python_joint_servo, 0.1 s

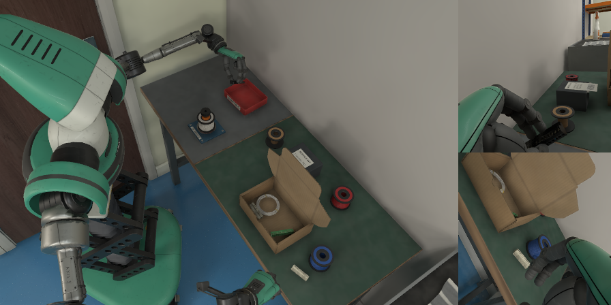R joints 38 78 -34 92 108 -51 -61, 533 -393 138, 27 -4 -96, 56 82 13, 27, tips 15 25 124, 24 68 125, 6 68 125, -10 40 66, -22 39 60. L joints 15 53 14 75 114 -75 -38, 499 425 160, 12 -67 -73, -87 29 -41, 12, tips 15 -33 124, 24 -59 125, 6 -60 125, -10 -42 56, -22 -42 51. Torso joints 259. Base. Camera 415 -707 1235, 3 59 -81, 100 -4 1
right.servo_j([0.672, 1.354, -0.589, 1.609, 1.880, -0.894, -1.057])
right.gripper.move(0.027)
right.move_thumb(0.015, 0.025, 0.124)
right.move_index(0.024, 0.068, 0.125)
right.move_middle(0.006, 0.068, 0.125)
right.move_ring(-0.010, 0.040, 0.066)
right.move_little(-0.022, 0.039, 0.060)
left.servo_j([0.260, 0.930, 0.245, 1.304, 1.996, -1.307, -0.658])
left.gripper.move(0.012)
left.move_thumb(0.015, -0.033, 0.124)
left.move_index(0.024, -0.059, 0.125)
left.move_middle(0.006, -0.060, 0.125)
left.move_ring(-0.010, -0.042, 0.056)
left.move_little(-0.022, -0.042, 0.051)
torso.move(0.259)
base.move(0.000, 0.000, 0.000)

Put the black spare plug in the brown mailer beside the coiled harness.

right.servo_j([0.671, 1.354, -0.589, 1.609, 1.881, -0.893, -1.058])
right.move_little(-0.021, 0.039, 0.060)
left.servo_j([0.240, 0.843, 0.263, 1.426, 2.024, -1.258, -0.612])
left.gripper.move(0.000)
left.move_thumb(0.016, -0.046, 0.120)
left.move_index(0.022, -0.054, 0.123)
left.move_middle(0.005, -0.054, 0.122)
